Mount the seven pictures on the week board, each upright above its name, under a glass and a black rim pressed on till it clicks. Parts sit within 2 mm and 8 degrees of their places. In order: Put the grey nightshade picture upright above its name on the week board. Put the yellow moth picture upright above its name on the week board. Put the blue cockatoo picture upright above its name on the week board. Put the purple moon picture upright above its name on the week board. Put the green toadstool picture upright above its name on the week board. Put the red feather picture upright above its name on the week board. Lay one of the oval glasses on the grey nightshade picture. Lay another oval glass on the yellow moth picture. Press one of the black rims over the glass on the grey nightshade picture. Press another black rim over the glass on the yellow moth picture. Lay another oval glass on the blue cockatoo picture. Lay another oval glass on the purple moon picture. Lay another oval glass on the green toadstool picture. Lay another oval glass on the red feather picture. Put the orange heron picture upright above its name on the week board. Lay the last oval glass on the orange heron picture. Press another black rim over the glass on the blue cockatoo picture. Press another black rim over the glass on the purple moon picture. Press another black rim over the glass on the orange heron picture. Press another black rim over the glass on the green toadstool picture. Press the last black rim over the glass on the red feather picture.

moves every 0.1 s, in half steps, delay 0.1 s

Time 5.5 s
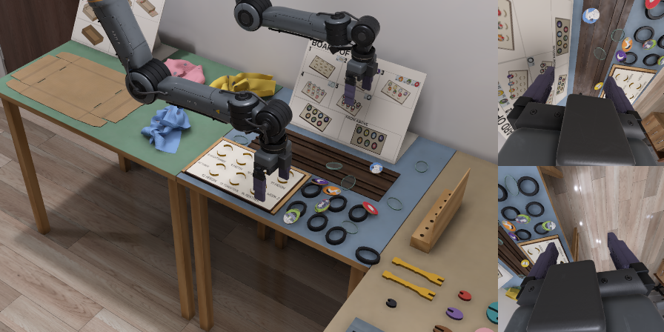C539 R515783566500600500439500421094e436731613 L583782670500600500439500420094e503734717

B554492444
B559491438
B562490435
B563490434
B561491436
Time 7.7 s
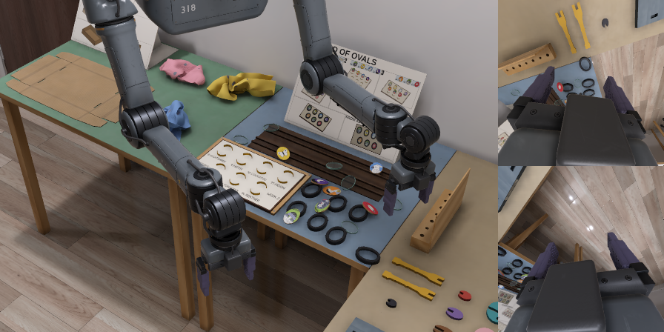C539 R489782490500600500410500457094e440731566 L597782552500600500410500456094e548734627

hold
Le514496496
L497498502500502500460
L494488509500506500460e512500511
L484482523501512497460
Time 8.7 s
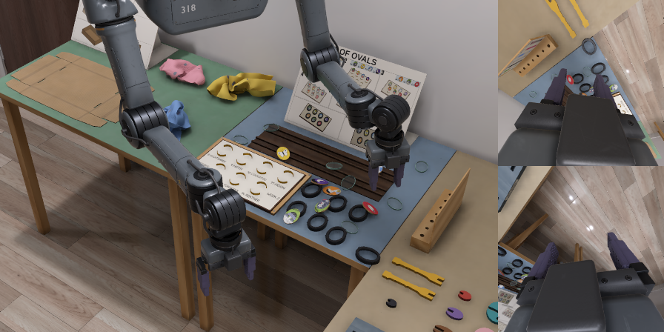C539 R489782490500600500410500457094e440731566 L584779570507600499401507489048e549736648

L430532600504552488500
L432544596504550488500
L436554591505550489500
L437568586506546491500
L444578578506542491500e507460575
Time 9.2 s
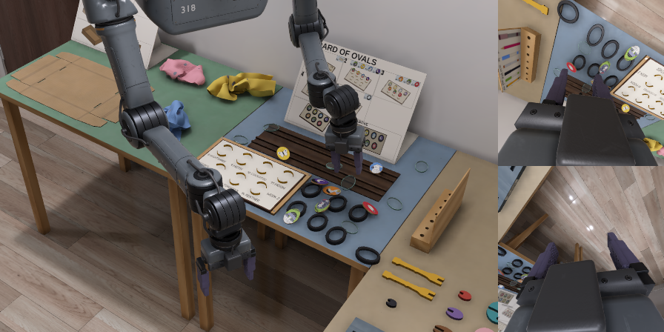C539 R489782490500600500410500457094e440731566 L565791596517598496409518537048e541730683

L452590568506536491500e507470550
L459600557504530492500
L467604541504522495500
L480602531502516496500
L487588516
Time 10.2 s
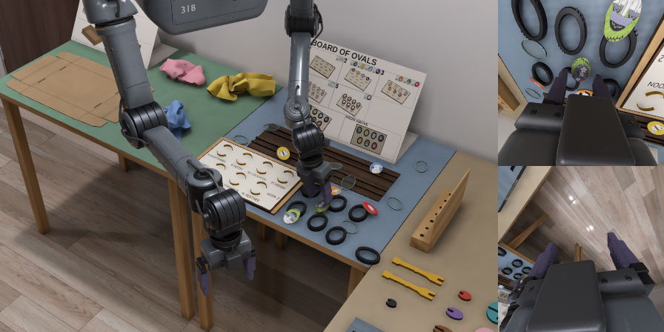C539 R489782490500600500410500457094e440731566 L553832614524597495427522565048e538727690

hold
hold
L504508502504498495500
L511516505508498490500
L512520504506498491500
L512520504506498494500
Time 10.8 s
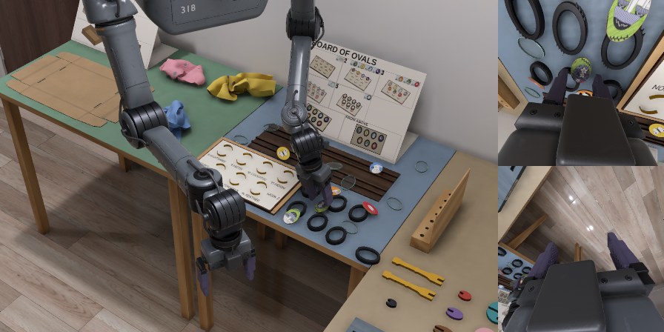C539 R489782490500600500410500457094e440731566 L554835615528596498428523565048e539728687

L509518503
L506516501
L503510501
hold
hold
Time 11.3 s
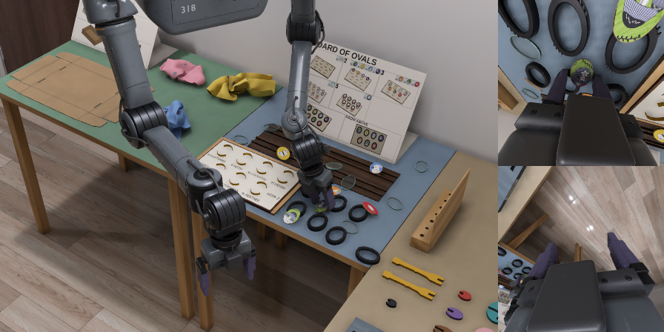C539 R489782490500600500410500457094e440731566 L556839615530595500427523565049e539730684

L500502500499500498486
hold
hold
hold
hold
hold
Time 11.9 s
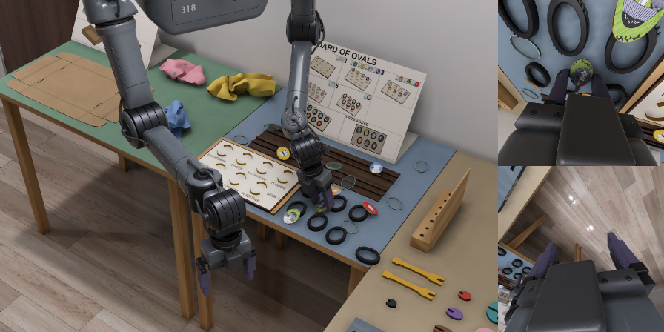C539 R489782490500600500410500457094e440731566 L556839615530595500428523565040e539730684

hold
L502500499500500500494
L500498500
L497492499501500502500
L496486501
L496482501
L496486501
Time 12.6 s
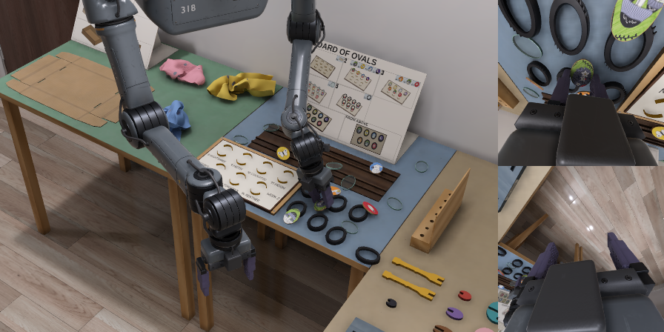C539 R489782490500600500410500457094e440731566 L555837615530595500427522565039e539729685

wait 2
L500500500
hold
L497494502503504501500
L488486508504512502500
L476482518507524503500
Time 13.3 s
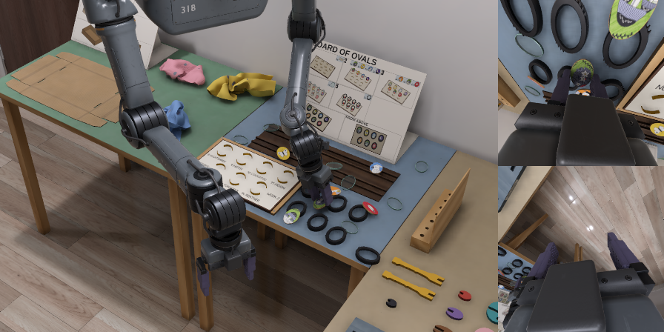C539 R489782490500600500410500457094e440731566 L555835615530596501428522566039e540729686

L462482533512542504500e527482525
L450482541516556506500
L442486546517564508500
L440490550517568508500
L437492550517570508500
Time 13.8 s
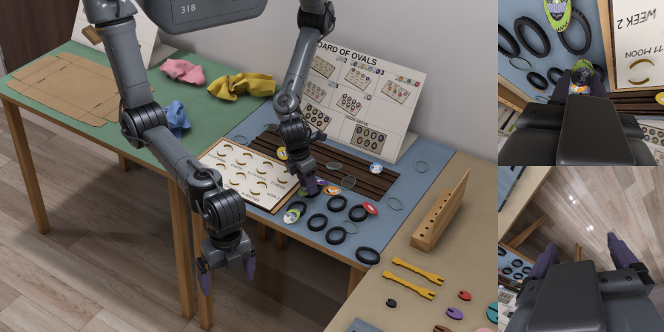C539 R489782490500600500410500457094e440731566 L543830624525597500462510592039e549724692

L437494550516570506500
L437496550514570507500
L437496550514570507500e528494491
L437496550514570507500
L435498551513570508500
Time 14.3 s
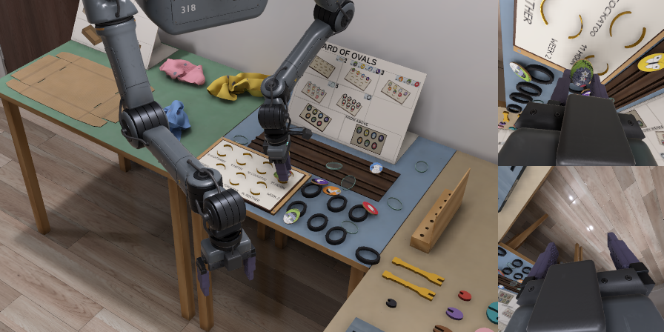C539 R489782490500600500410500457094e440731566 L526828638520598500528495596039e561720691

L438500551513570508500
L437500550512570507500
L436500548510570508500
L437502550508570509500
L438502551507572507500
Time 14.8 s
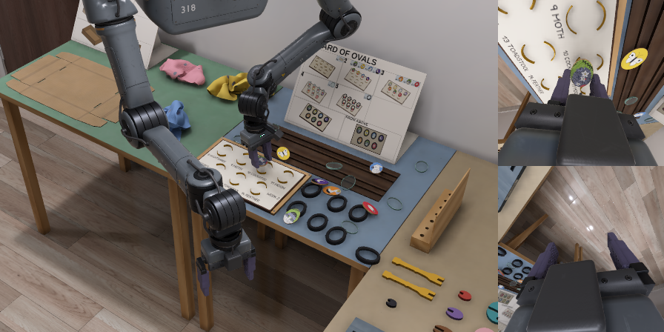C539 R489782490500600500410500457094e440731566 L508828652513599500583490555039e565723684

L437504550507572507500e483518475
L436506548507570507500e477520477
L435506551506570508500e475522473
L437508550504572507500e473522470
L442512546504566507500
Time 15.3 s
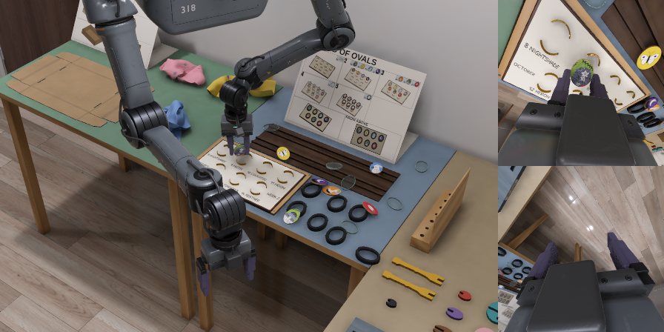C539 R489782490500600500410500457094e440731566 L491830666506600499599494489039e560728676

L449514539502556506500
L464516529501542504500
L480518516501524502500
L491514508501510502500
L496508505501504502500
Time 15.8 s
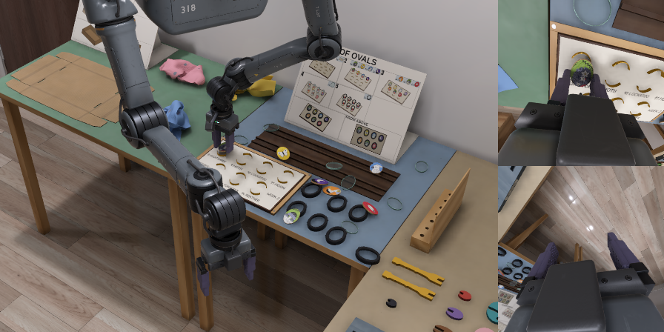C539 R489782490500600500410500457094e440731566 L479834675502600499584498445039e552732671

hold
L499502498
hold
hold
hold
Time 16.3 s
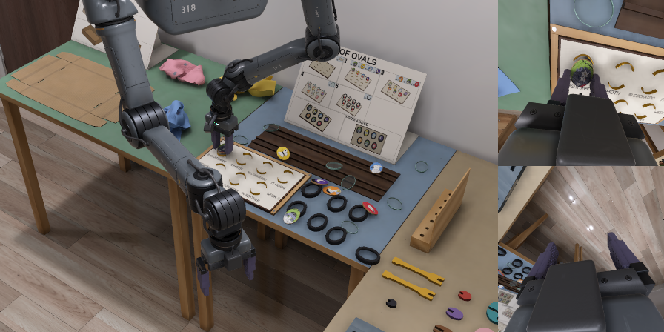C539 R489782490500600500410500457094e440731566 L479835676501600499583499444039e552733671

L500506500500498500500
L501512502
L501514502498498501500
L500512500
L500508500
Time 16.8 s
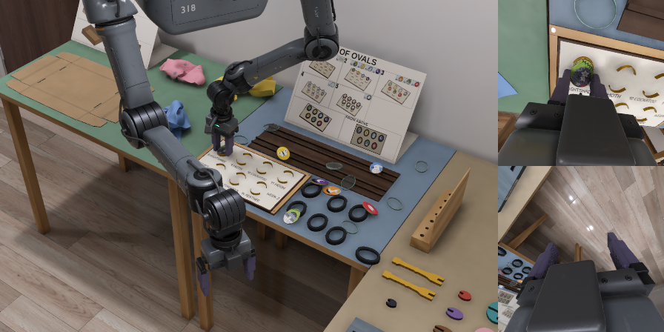C539 R489782490500600500410500457094e440731566 L479838676501600499584499445039e551733671

hold
hold
L500500500500500500510
hold
hold
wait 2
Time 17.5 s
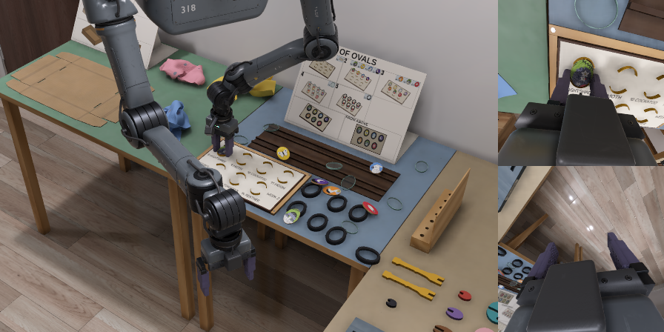C539 R489782490500600500410500457094e440731566 L479838676501600499584499445046e551733671

hold
L500492500
L500476500
L510466501502494499500
L526460499505486497500
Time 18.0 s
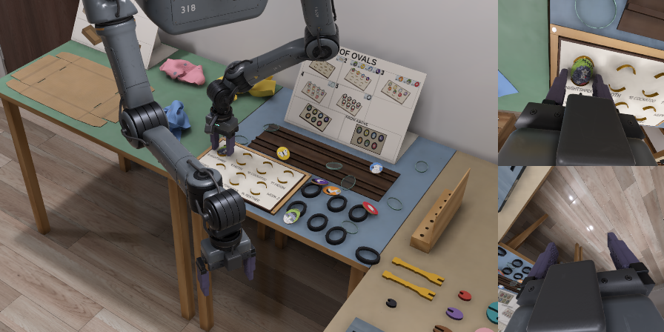C539 R489782490500600500410500457094e440731566 L479836676501600499584499445049e552732671

L552462499507472493500
L580470497510456491500
L601480500513444487500
L613488499512438482500e557446563
L610496498511438481500
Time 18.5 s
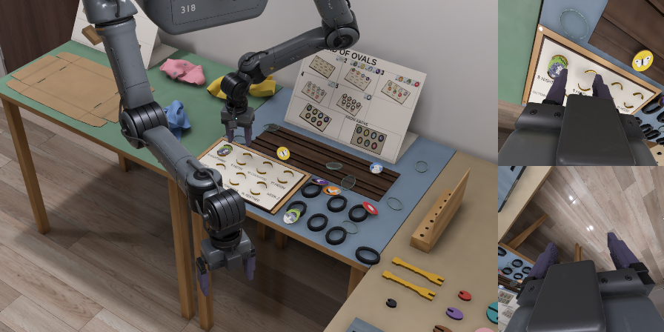C539 R489782490500600500410500457094e440731566 L496827675507599509597496475049e566725678

L603504498509444482500
L590512497508452483500
L574518499506462484500
L550520500504474488500
L526520499501486494500
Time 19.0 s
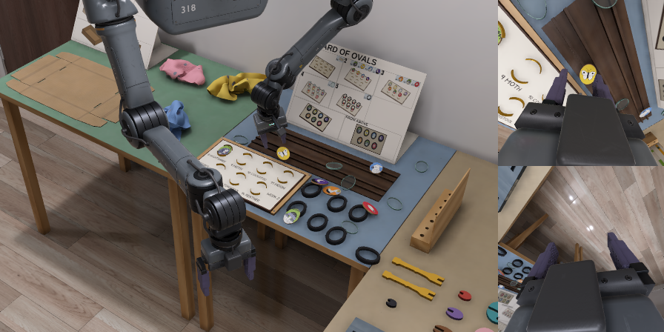C539 R489782490500600500410500457094e440731566 L522828675515596523595479523049e573714692

L510516501501494497500
L503508501
hold
hold
L504514502
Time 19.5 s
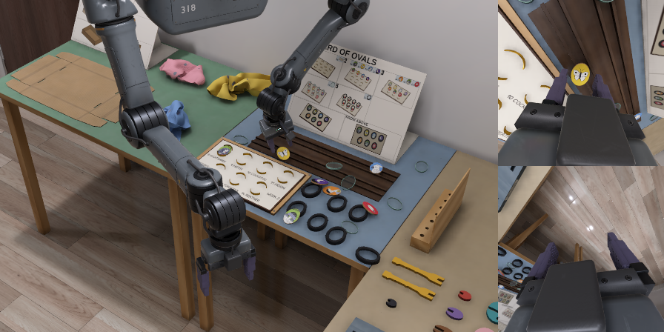C539 R489782490500600500410500457094e440731566 L526832675517595525593476529049e571714693

L506528506499502503500
L506530506
L506524506
L502514503
hold
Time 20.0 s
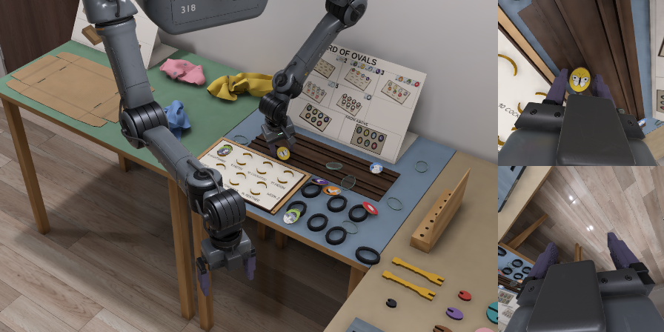C539 R489782490500600500410500457094e440731566 L527837677516596524593477529049e569716692

L500500500
hold
L500500500500500500485
hold
hold
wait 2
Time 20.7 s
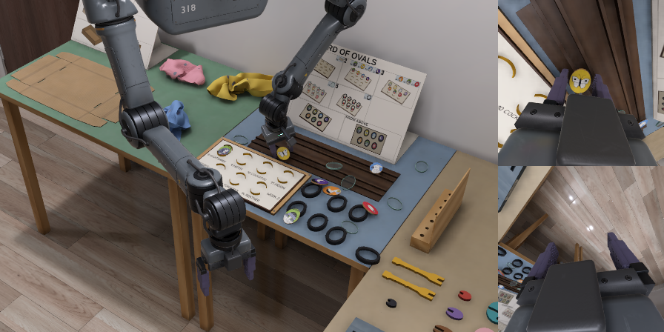C539 R489782490500600500410500457094e440731566 L527838677516596524593477529040e569716692

hold
L500498500500500500494
L498486497
L496474493500502500500
L488468493499508503500
L478466493498518508500
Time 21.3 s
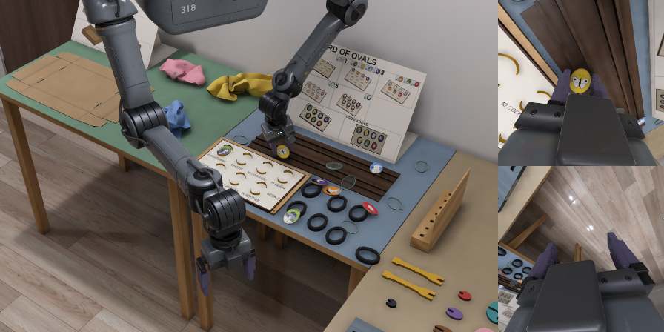C539 R489782490500600500410500457094e440731566 L526835676516596524593478528039e570715692

L462472490495534513500e517498486
L448480487492546517500
L437488485492554520500
L433494483489560519500
L430502482488562518500
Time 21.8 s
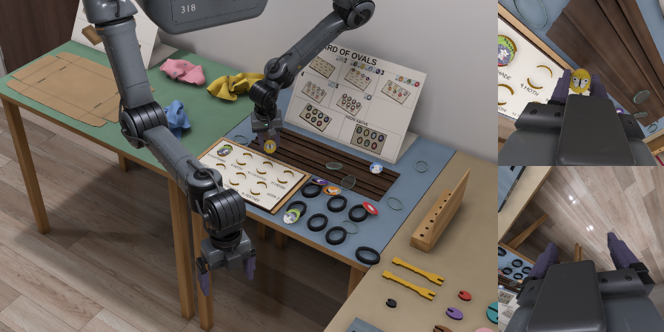C539 R489782490500600500410500457094e440731566 L515828673510598515599491495039e574716687

L434510484487558516500
L447518485489548512500
L459522489491536508500
L474524493494522506500e485518474
L489520498498510504500e491512480
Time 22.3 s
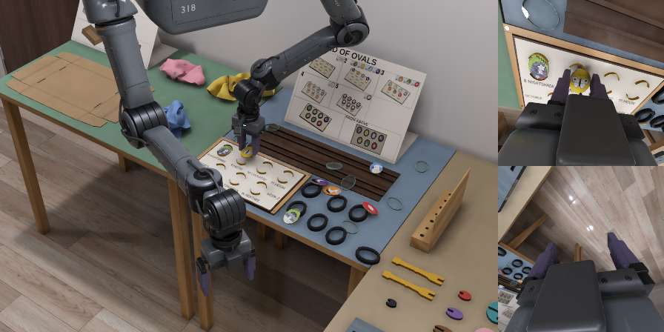C539 R489782490500600500410500457094e440731566 L499832669501600501585500448039e570724675

L499514498e495506489
L498508501500500500500
hold
hold
hold
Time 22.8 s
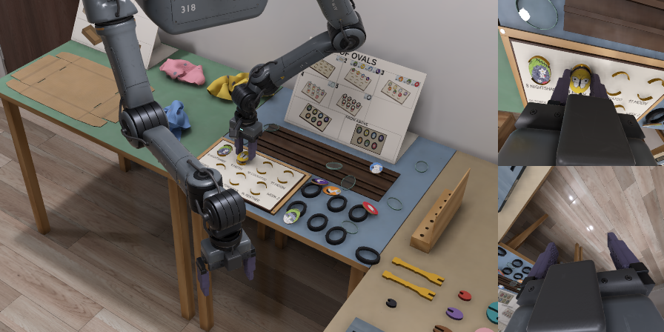C539 R489782490500600500410500457094e440731566 L497835668499600500583500444039e568726672

L503506501
L500512500499502498500
L500514500
L500512500
L500508500
hold
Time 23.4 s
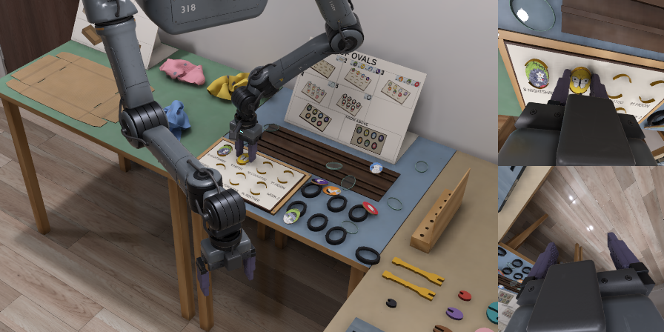C539 R489782490500600500410500457094e440731566 L497838669500600499583499444039e567727672

hold
hold
hold
L500500500500500500510
hold
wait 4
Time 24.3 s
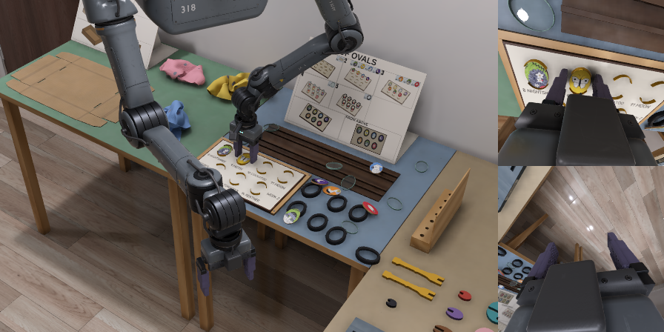C539 R489782490500600500410500457094e440731566 L497838669500600499583499444049e566727672

L500492500
L500478500
L518468498500498500500
L547466495500496500500
L579472492500494500500
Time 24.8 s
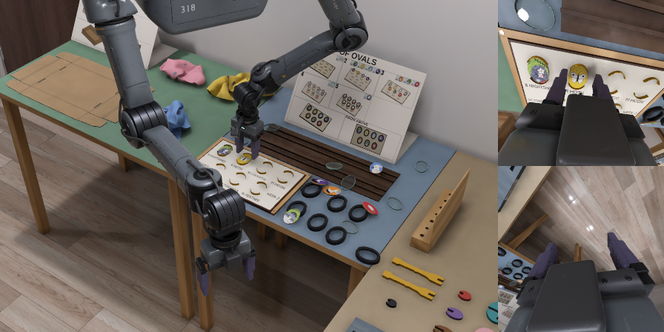C539 R489782490500600500410500457094e440731566 L500833668500600499583499444049e570725672

L600478488500492500500
L611486486500492500500
L614490486500492500500
L615492488500490500500
L615494488500490500500
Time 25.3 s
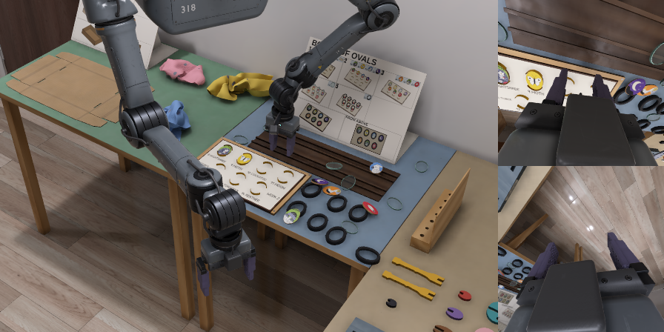C539 R489782490500600500410500457094e440731566 L529828665500600499587499451049e589710675

L615498488500492500500
L615500485500492500500
L615500485501490502500
L615502488501490502500
L615504488500492500500
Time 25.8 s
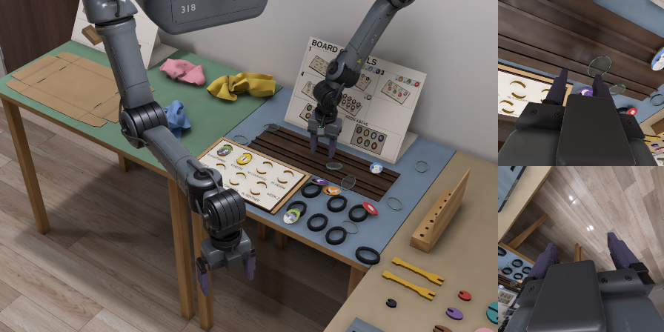C539 R489782490500600500410500457094e440731566 L561827661500600500591500459049e601694676

L615506488502492499500
L609506487502492499500
L602508487500492500500
L587512490500492500500
L570514494500494500500
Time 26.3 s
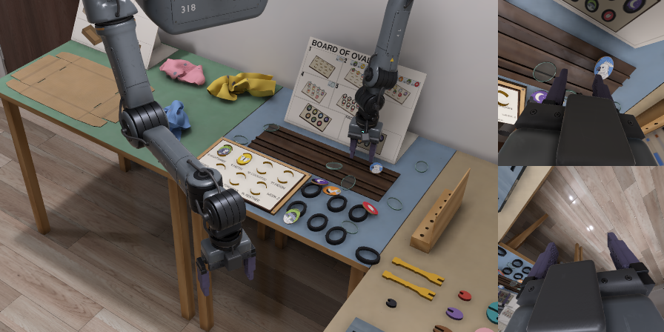C539 R489782490500600500410500457094e440731566 L591829658500600500594500466049e605687675

L547516495
L528516495500498500500
L512514497
hold
hold
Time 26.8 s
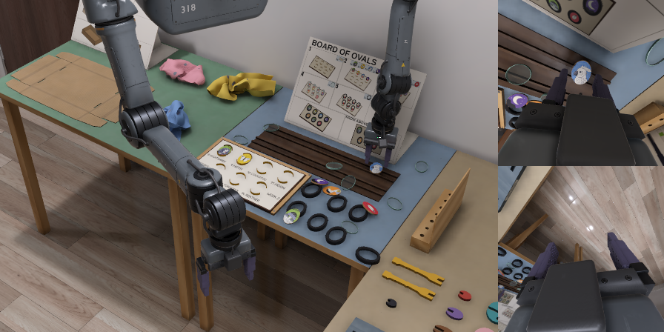C539 R489782490500600500410500457094e440731566 L600833657500600500595500469049e605689673

hold
L500500500
hold
L502506499
L501516497
L499522496
L498524497
L500518500
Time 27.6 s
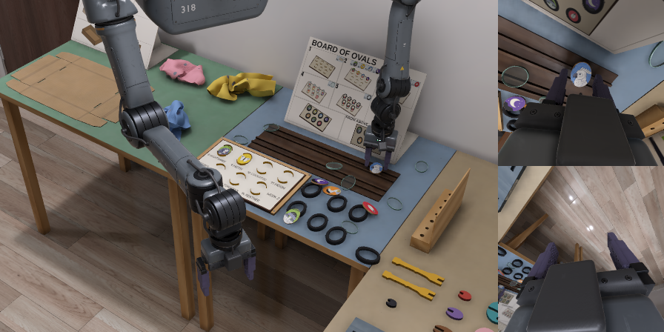C539 R489782490500600500410500457094e440731566 L600836656500600500595500469049e604692671

hold
hold
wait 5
L500500500500500500485
hold
hold
